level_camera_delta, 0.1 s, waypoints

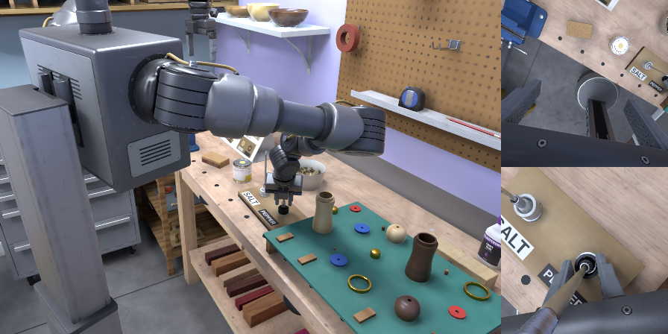R 112 657 1046, 6 91 42, 99 0 -15, 30. L -170 258 1373, 0 100 0, 72 0 -69, 110. Base. Camera 725, 0 45 89, 100 -1 0

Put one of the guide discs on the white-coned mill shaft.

R500501500500500500500 L500500500 B500500500
